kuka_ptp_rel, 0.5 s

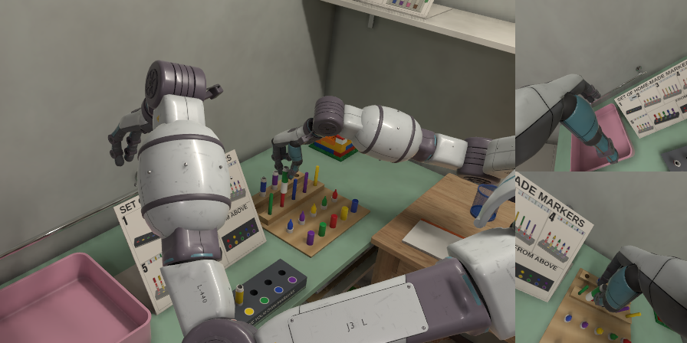R joints 54 36 -42 98 28 -79 44, 774 -214 206, -1 -1 -100, 100 -9 -1, 5, tips 21 39 153, 24 74 155, 9 55 79. L joints 67 44 -28 103 47 -96 29, 752 316 464, 0 0 -100, -100 0 0, 119, tips 22 14 152, 30 -130 154, 6 -130 154. Torso joints 541. Base. Camera 22 889 1050, 52 -67 -54, -77 -64 6

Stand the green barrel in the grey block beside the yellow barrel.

R: PTP_REL {A1 -1.25, A2 -4.94, A3 -3.75, A4 6.37, A5 -3.30, A6 -4.09, A7 1.11}
R: GRIP(0.0)
